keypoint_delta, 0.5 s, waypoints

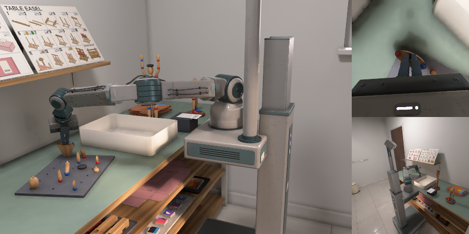R -488 478 1371, -17 90 40, 92 0 39, 5. Base. Camera 564, -1 27 96, 100 3 0

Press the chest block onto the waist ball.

R602398523497500499488500497 B500500500
